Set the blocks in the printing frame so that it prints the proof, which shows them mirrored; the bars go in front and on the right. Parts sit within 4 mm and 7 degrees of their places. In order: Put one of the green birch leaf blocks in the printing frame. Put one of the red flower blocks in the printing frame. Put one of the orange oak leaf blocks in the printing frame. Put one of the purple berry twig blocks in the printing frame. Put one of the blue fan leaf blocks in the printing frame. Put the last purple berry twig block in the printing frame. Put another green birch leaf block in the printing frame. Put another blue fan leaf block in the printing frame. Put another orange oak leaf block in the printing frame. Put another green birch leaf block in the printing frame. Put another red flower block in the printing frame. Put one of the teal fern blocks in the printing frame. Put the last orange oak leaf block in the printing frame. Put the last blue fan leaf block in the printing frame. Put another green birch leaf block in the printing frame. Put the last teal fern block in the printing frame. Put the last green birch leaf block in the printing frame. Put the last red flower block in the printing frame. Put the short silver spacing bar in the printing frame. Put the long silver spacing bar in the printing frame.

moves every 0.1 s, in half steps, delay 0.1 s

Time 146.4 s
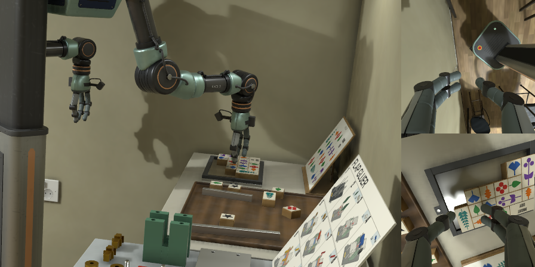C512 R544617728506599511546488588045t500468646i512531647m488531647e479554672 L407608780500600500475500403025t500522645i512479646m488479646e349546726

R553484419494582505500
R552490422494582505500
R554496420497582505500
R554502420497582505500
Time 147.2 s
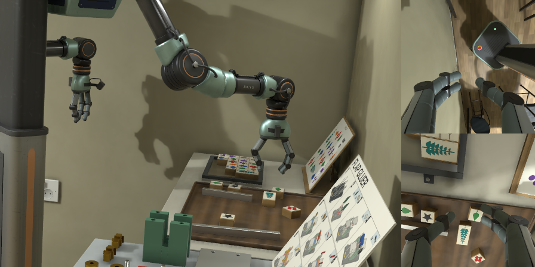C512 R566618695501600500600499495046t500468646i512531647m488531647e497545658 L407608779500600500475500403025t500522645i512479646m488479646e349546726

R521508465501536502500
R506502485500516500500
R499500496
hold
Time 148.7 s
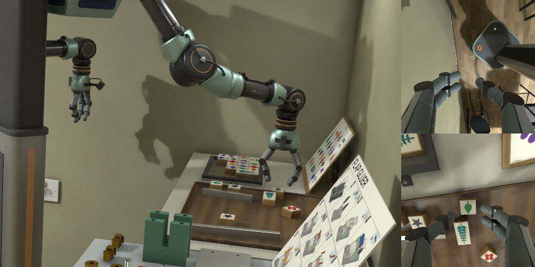C512 R569626691499600500598501478046t500468646i512531647m488531647e500543662 L407608779500600500475500403025t500522645i512479646m488479646e349546726

R497522500i500494500m500495500
R497508500t500506500i500494500m500495500
Rt500505500i500495500m500495500
R497500500t500504499i500497499m500497499
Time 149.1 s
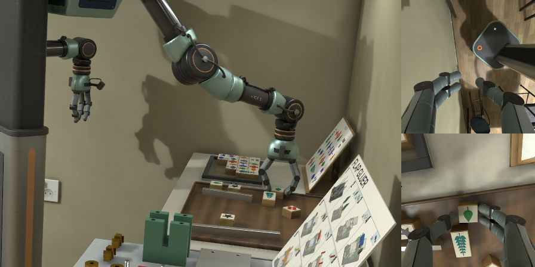C512 R569630691499600500598500478037t500473646i512526647m488527647e501543663 L407608779499600500475500403025t500522645i512479646m488479646e349546726

Rt500509497i500493498m500493498
R500496500t500513496i500489497m500490498
R499482498i500490497m500492498
R499468498m500491498
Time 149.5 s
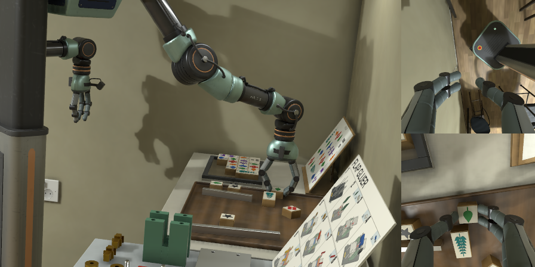C512 R570629691500600500598500479031t500476645i512523646m488524646e501543663 L407608779499600500475500403025t500522645i512479646m488479646e349546726

R496454498t500511497m500492498
R497450500t500510497i500492498m500493498
R497466500t500509497
R498484501
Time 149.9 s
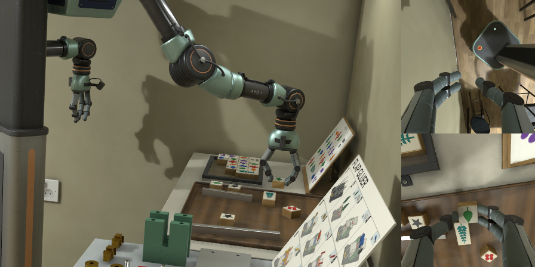C512 R569621691500600500598500478031t500476645i512523646m488524646e500543658 L407608779500600500475500403025t500522645i512479646m488479646e349546726

Rm500494498
Ri500493498
R494498502
R481494515
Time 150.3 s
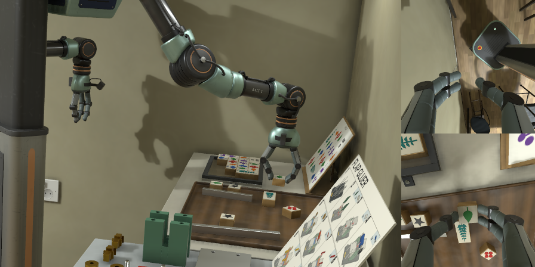C512 R569621691500600500598500478031t500476645i512523646m488524646e500543658 L407608779499600500475500403025t500522645i512479646m488479646e349546726

R463490530500498500500t500510497i500491498m500493498
R442486552500496500500
R423484570500496500500
R414486578500496500500
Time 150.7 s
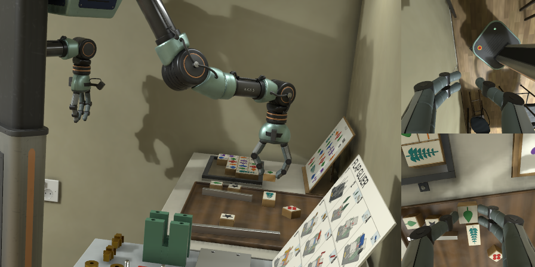C512 R559619701500600500598500481031t500476645i512523647m488524646e492548660 L407608779499600500475500403025t500522645i512479646m488479646e349546726

R415492576500496500500
R415500576500496500500
R415504576500494500500
R417508575
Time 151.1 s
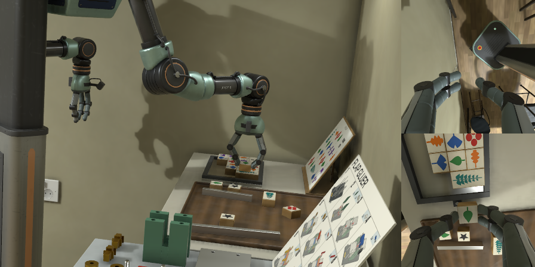C512 R542619716500600500599500484031t500476645i512523647m488524646e479554668 L407608779499600500475500403025t500522645i512479646m488479646e349546726

R421510571500496500500
R442510552
R465510530500498500500
R484520513501498502500
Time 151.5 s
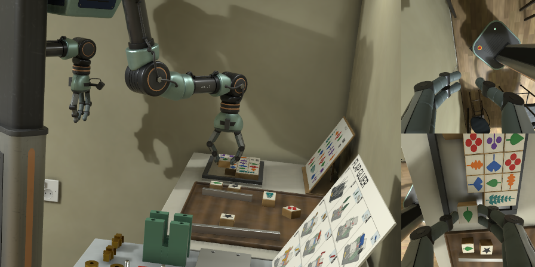C512 R530621728500600499599500486031t500476645i512523647m488524646e469556677 L407608780500600500475500403025t500522645i512479646m488479646e349546726

R495530504
R501532502
R501528502
R500520503
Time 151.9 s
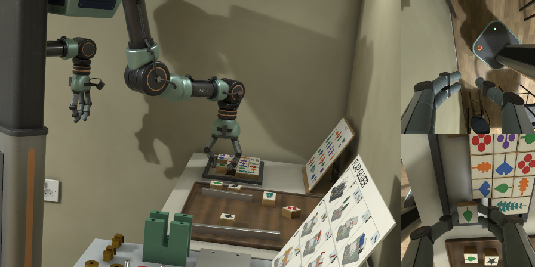C512 R529628729499600500599501486031t500476645i512523647m488524646e470555678 L407608779500600500475500403025t500522645i512479646m488479646e349546726

R498512501t500507498i500494498m500495499
Rt500502500i500498500m500498500
R499502498500500497500t500499500i500501500m500501500
R499498498499498496500t500498500i500502500m500502500
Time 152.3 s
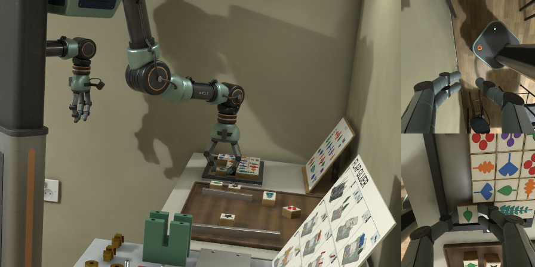C512 R530629729500600500599500486033t500474646i512524647m488525646e470555679 L407608780500600500475500403025t500522645i512479646m488479646e349546726

R496498498498496491500t500497500i500503500m500503500
R493496498498496481500t500497500i500504500m500504500
R492494499496498470500m500502500
R492490496495500463500t500498500i500503500
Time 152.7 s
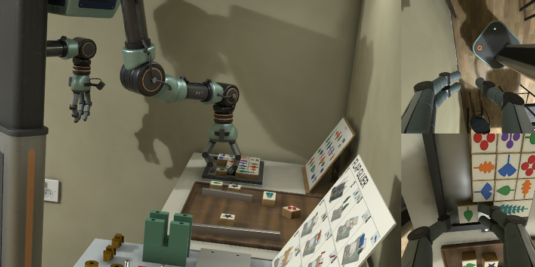C512 R529629729512599498599488489040t500471645i512528647m488528646e463556679 L407608780499600500475500403025t500522645i512479646m488479646e349546726

R495490497497500464500m500501500
R512494498498500478500
R528498503
R538498503500500497500
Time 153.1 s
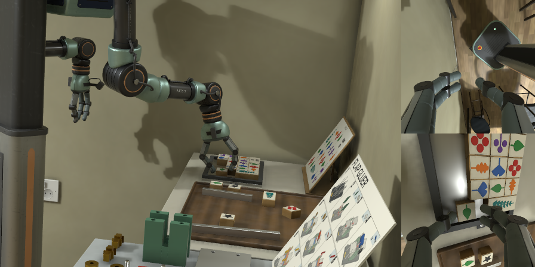C512 R531628729529596496595471489042t500470645i512530647m488529646e457557679 L407608779500600500475500403025t500522645i512479646m488479646e349546726

R532500502
R521498501
R510496500
R499492498
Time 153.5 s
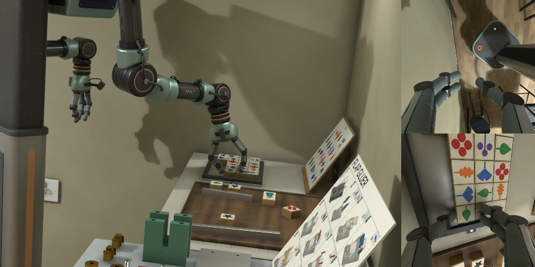C512 R537628729529596497595471489043t500470646i512530647m488529646e461556679 L407608780499600500475500403025t500522645i512479646m488479646e349546726

R493484501500500503500
R493466501501500514500
R497450500503500526500
R502460499504500520500
